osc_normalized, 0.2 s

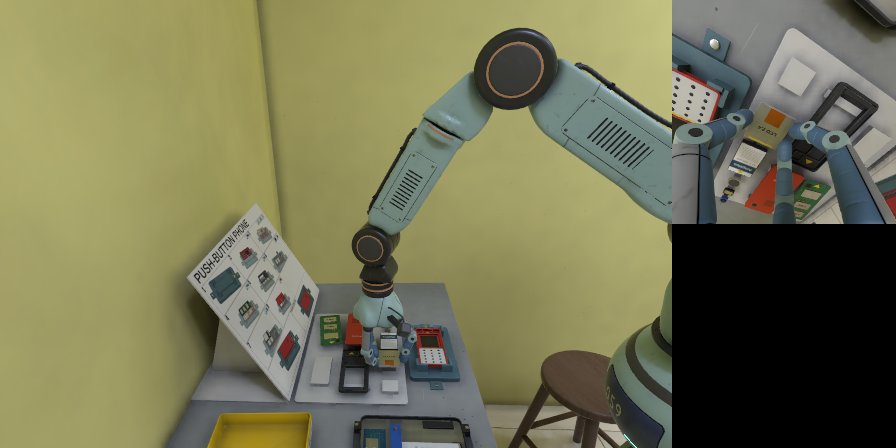R 456 -130 33, 0 0 -100, 100 0 0, 34, tips 0 -47 147, 11 8 147, -12 8 147. Base. Camera 449 570 573, 11 -93 -34, -99 -9 -6

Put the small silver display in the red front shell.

[-0.104, -0.082, 0.097, 0.000, 0.000, 0.000, 0.73, 0.000, 0.000, 0.000, 0.000, 0.000, 0.000, 0.000, 0.000, 0.000, 0.000, 0.000, 0.000]
